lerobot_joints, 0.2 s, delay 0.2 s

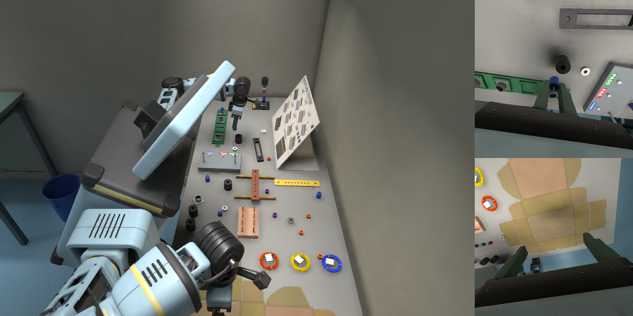R joints 33 116 23 125 126 -94 41, 340 -364 278, 0 0 -100, 0 -100 0, 110. L joints 137 99 -102 105 89 -104 1, 323 587 93, -17 1 -99, -9 -100 0, 18. Torso joints 357. Base. Camera 388 -695 983, -3 76 -65, 100 4 0
{"right_j1.pos": 32.8, "right_j2.pos": 115.9, "right_j3.pos": 23.4, "right_j4.pos": 124.7, "right_j5.pos": 125.8, "right_j6.pos": -94.2, "right_j7.pos": 41.0, "right_grip.pos": 100, "left_j1.pos": 137.0, "left_j2.pos": 99.3, "left_j3.pos": -102.2, "left_j4.pos": 104.8, "left_j5.pos": 88.8, "left_j6.pos": -104.3, "left_j7.pos": 0.8, "left_grip.pos": 16, "t1.pos": 357.1, "forward.pos": 0.0, "left.pos": 0.0, "turn_left.pos": 0.0}

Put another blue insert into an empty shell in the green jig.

{"right_j1.pos": 32.8, "right_j2.pos": 116.0, "right_j3.pos": 23.5, "right_j4.pos": 124.6, "right_j5.pos": 125.8, "right_j6.pos": -94.2, "right_j7.pos": 41.0, "right_grip.pos": 100, "left_j1.pos": 135.2, "left_j2.pos": 104.6, "left_j3.pos": -98.7, "left_j4.pos": 92.4, "left_j5.pos": 83.4, "left_j6.pos": -105.0, "left_j7.pos": -17.6, "left_grip.pos": 13, "t1.pos": 356.7, "forward.pos": 0.0, "left.pos": -0.1, "turn_left.pos": 0.0}
